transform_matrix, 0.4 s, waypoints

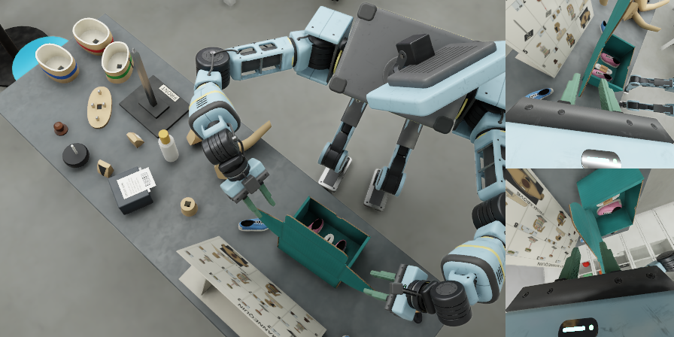R 623 -188 250, 21 65 -73, -92 38 7, 36. L 686 133 250, -5 -68 -73, -100 -1 9, 36. Base. Camera 1027 2 1456, -37 -20 -91, -44 90 -2
right matrix: -0.322 -0.923 0.210 0.623 -0.657 0.377 0.653 -0.188 -0.682 0.072 -0.728 0.250; gripper: 0.036
left matrix: 0.067 -0.996 -0.054 0.686 -0.733 -0.012 -0.681 0.133 0.677 0.085 -0.731 0.250; gripper: 0.036
base: 0.000 0.000 0.000

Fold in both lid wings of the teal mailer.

right matrix: -0.379 -0.915 0.141 0.628 -0.651 0.371 0.662 -0.164 -0.658 0.159 -0.736 0.225
left matrix: 0.100 -0.987 -0.129 0.682 -0.742 0.012 -0.670 0.100 0.663 0.163 -0.731 0.224
